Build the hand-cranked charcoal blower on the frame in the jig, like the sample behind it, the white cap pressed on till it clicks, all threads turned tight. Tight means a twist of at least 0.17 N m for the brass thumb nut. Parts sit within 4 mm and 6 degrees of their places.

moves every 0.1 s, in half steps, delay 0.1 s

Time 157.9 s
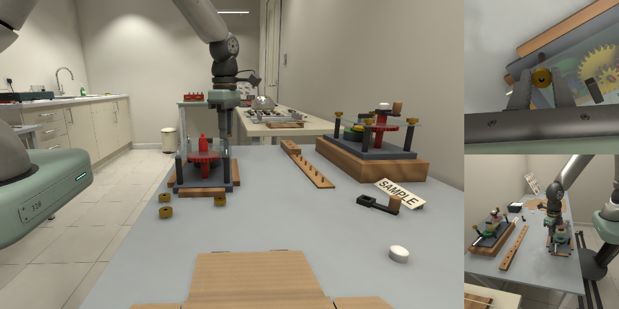C515 R494535417500600500450500413024e439419374

R500502500500616500500
R500502500500616500500
R500502500500618500500
R500502500499618502500
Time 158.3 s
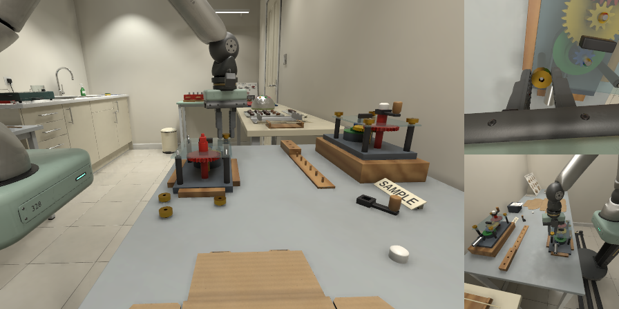C515 R494535417500600500401500484024e435419380

R500502500499616502500
R500502500500608500500
R502500501500568500500
hold
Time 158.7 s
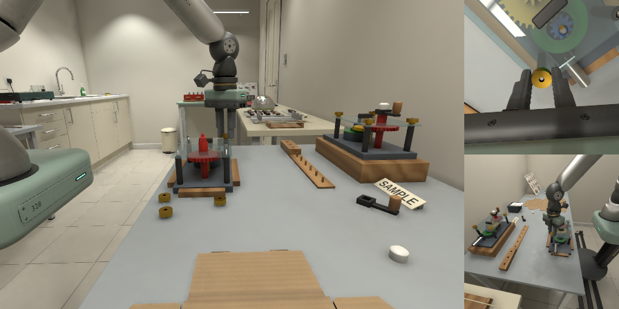C515 R494535417500600500421500562024e431420386

hold
hold
R502500501500450500510
R502500501500400500509
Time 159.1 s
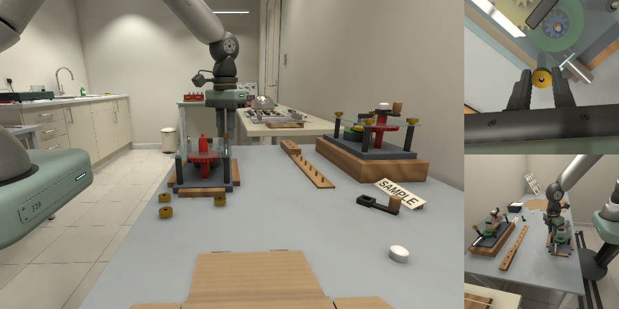C515 R494535417500600500421500561025e430420387

R500502500500382500500
R498500499500382500500
R500500500500384500500
R500500500500384500500
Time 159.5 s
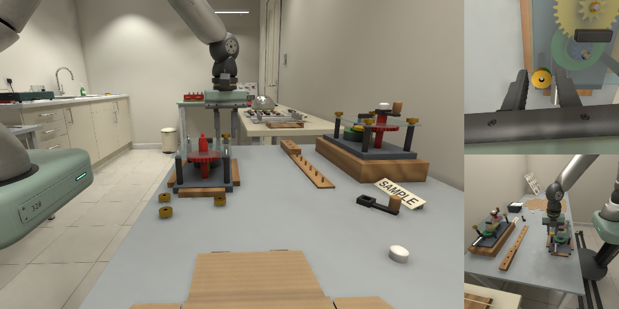C515 R494536417500600500403500477033e434420381

R500500500500382500500
R500500500500384500500
R500500500500384500500
R500500500500384500500e524504465
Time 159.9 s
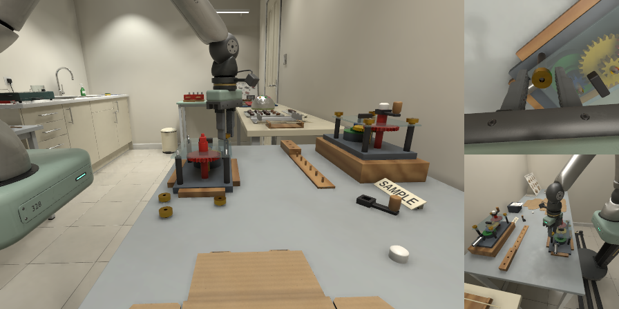C515 R494536417500600500457500410033e438419375

R500500500499384502500
R500500500499384502500
R500500500500384500500
R500500500502384501500
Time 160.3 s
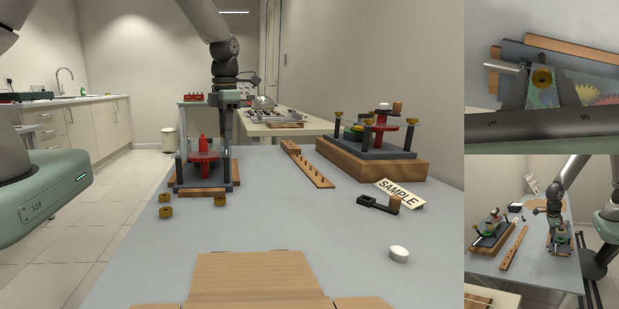C515 R494536417500600500544500410033e443420368

R500500500502382501500
R500500500500384500500
R498500499500384500500
R500502500500384500500
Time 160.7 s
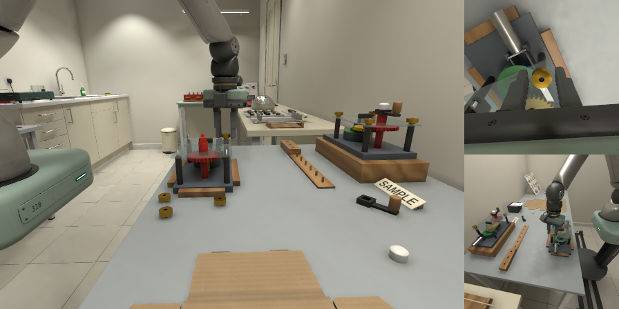C515 R494535417500600500598500478033e448422362

R500500500500384500500
R500500500500384500500
R500500500500384500500
R500502500500384500500e529522464
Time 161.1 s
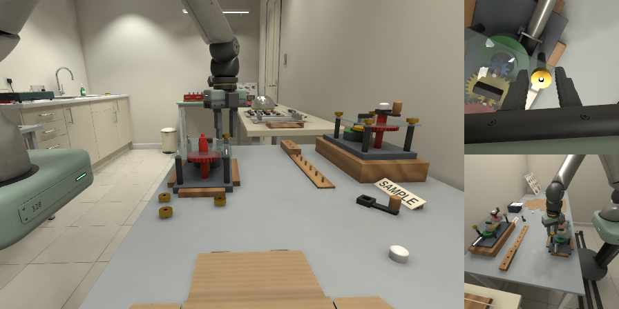C515 R494535417500600500578500562033e453425355

R500500500500384500500
R501500498500400500483
R500500500500482500500
R500502500500572500500
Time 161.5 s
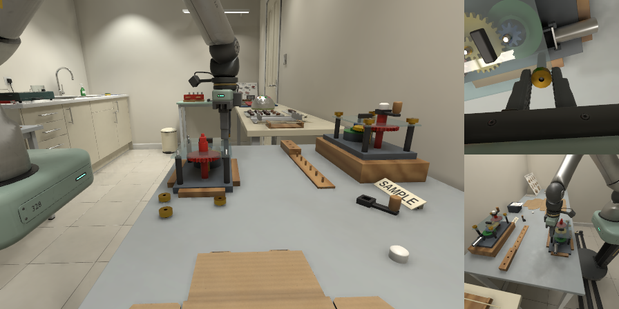C515 R494535417500600500515500599023e459430348

R500502500500612500500
R500502500500616500500
R500502500500618500500
R500502500500618500500
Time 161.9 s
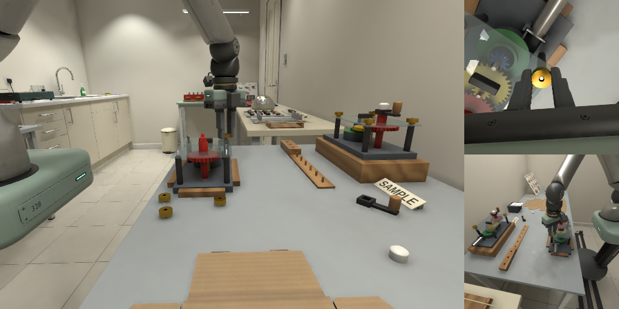C515 R494536417500600500582500557022e454426354

R500502500500616500500
R500502500498616499500
R500502500498616499500
R500502500500616500500e483492527
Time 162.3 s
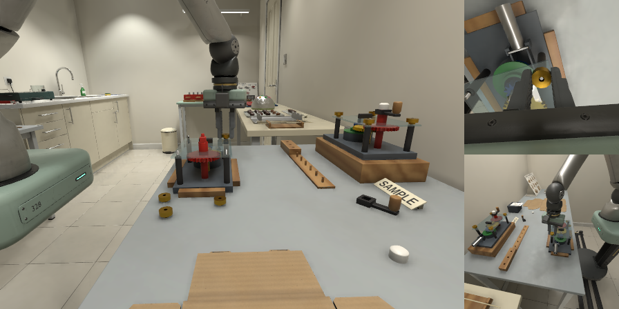C515 R494536417500600500596500471022e448422361

R502502501500616500500
R502502501500618500500
R502502501500618500500
R502502501500616500500
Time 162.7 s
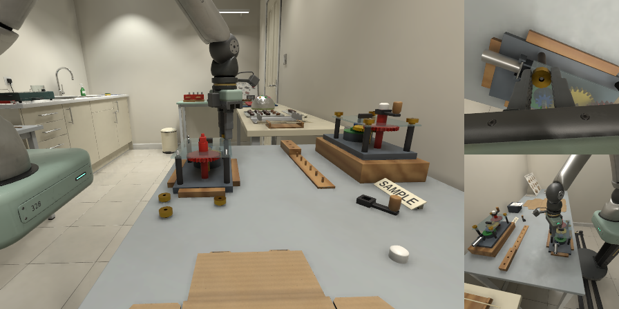C515 R494536417500600500537500407022e444420368

R502502501500616500500
R502502501500618500500
R502502501500616500500
R500502500500616500500
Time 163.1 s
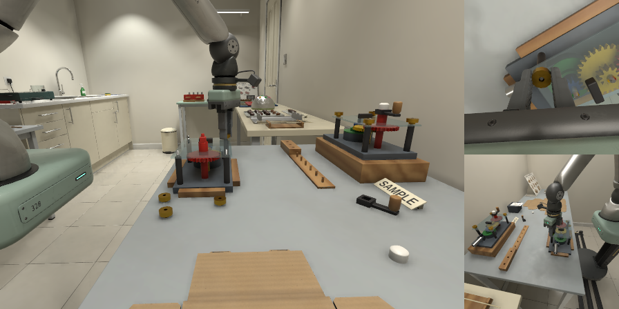C515 R494536417500600500450500413022e439419374

R500502500500616500500
R500502500500616500500
R500502500500616500500
R500502500498618499500e485504523
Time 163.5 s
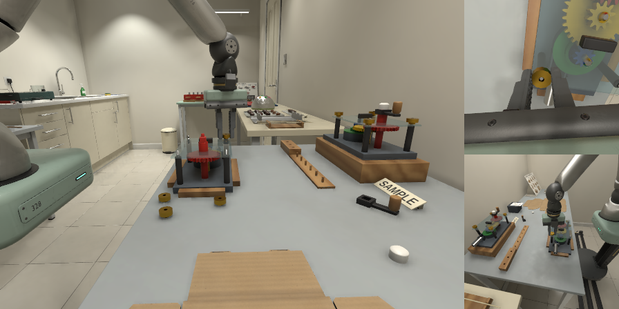C515 R494536417500600501401500484022e435419380

R500502500497618501500
R500502500500610500500
R500502500500570500500
R500502500500526500500
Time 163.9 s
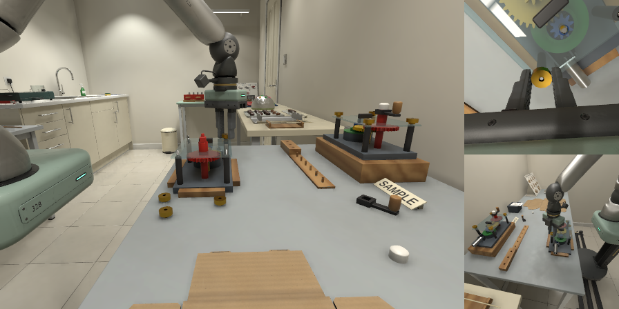C515 R494536417500600500421500561024e431420386

hold
hold
R500502500500448500510
R500502500500398500500
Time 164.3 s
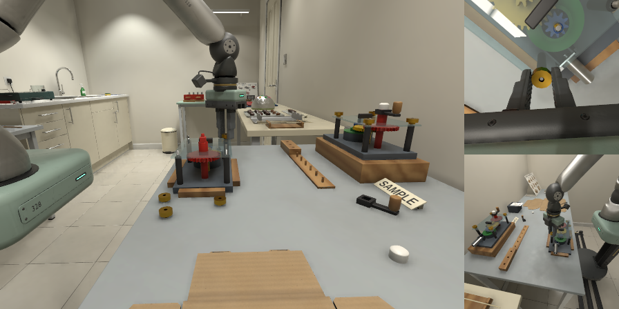C515 R494536417500600500421500561024e431420387

R500500500500384500500
R500500500500384500500
R500500500500384500500
R500500500500384500500
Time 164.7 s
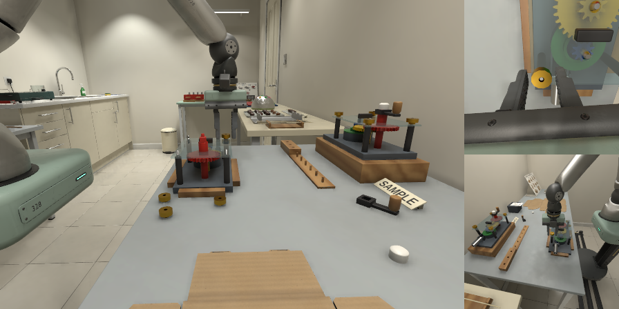C515 R494536417500600500403500478033e434420381

R500500500500382500500
R501500498500382500500
R501500498500384500500
R500500500500384500500
